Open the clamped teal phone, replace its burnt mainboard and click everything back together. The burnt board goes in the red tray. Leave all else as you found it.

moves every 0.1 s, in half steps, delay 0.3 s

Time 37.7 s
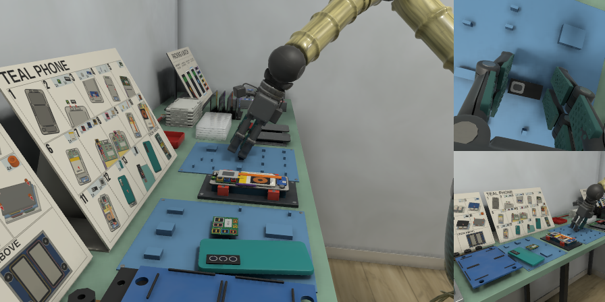C519 R513573475458590505513500599048e618466542

R494470475496476504500e510518525
R493476467495468506500e508524529
R493482465493464507500
R493490465493464507500
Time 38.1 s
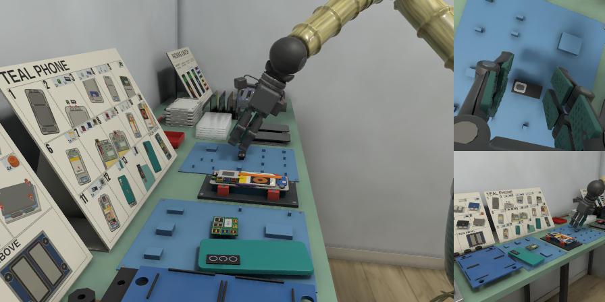C519 R512568474456590502507501600048e621466543

R493498465494464505500
R491500463494464505500e489550533
R493500463491464507500
R493500467491464507500
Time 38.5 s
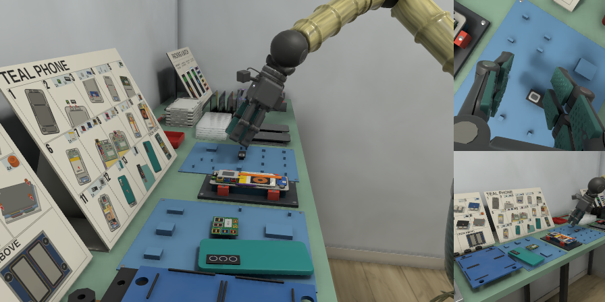C519 R511564467453588487482505598048e621472549

R493498467493464507500
R493498463493462507500
R495500463493462507500e477566528
R495500467493464507500e474570524
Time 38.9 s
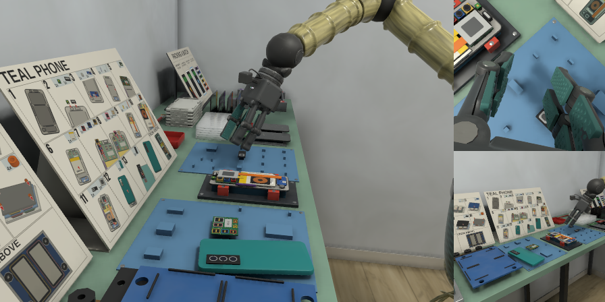C519 R509564459455584471456508590048e619482555

R493500467494464505500
R493500465492464505500
R493500465491464507500
R495500465493464507500
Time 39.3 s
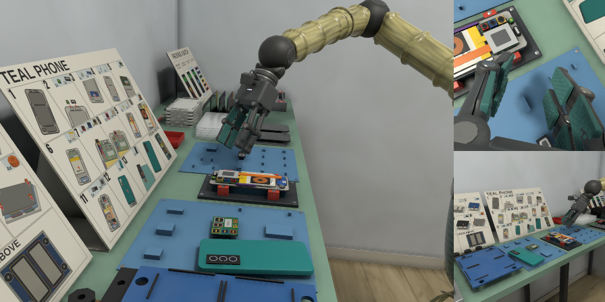C519 R508563452461581456433508574048e614495560

R495500467493464507500e466570503
R495500465493464507500
R493500467492464505500
R495500467494464505500
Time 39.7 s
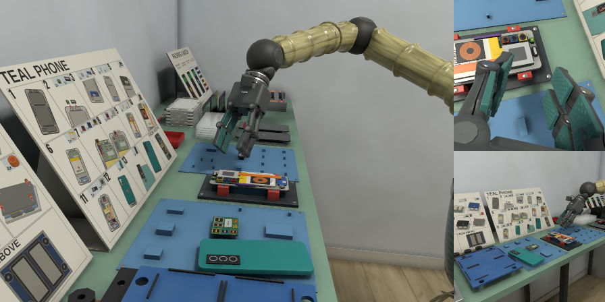C519 R507563445471577443416507553048e608508562

R495502469494466505500
R496506476494474505500
R498512482496482504500e477542490
R499512490498490502500e486528495
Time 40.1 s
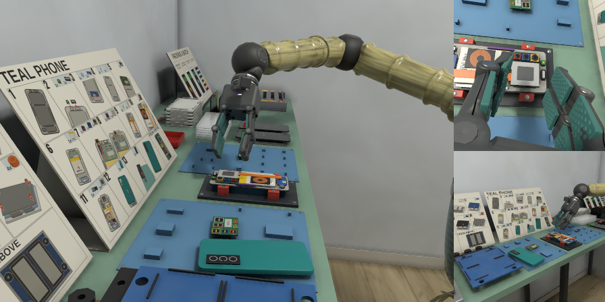C519 R505563438484573433404505528048e599521561

R498510496
hold
hold
hold
